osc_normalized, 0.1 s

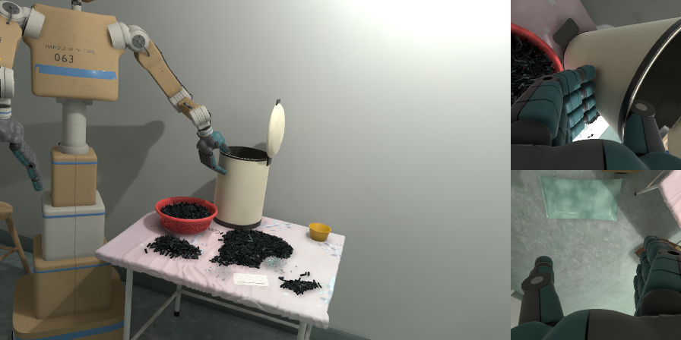R 661 -241 1044, 0 0 -100, 0 100 0, 156, tips 0 -96 181, 43 93 184, 14 93 184, -14 93 184, -43 93 184. L 305 600 963, -6 50 -87, -8 86 50, 3, tips 0 18 180, 43 -11 184, 14 -11 184, -14 -11 184, -43 -11 184. Camera 1938 -163 1472, -83 48 -27, 47 87 13

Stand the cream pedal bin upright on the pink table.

[0.003, -0.001, -0.002, 0.000, 0.000, 0.000, -1.00, 0.000, 0.000, 0.000, 0.000, 0.000, 0.000, 0.000, 0.000, 0.000, 0.000, 0.000, 0.000, 0.000, 0.000, 0.000, 0.031, 0.027, 0.022, 0.005, 0.003, 0.009, 1.00, 0.000, 0.000, 0.000, 0.000, 0.000, 0.000, 0.000, 0.000, 0.000, 0.000, 0.000, 0.000, 0.000, 0.000, 0.000]
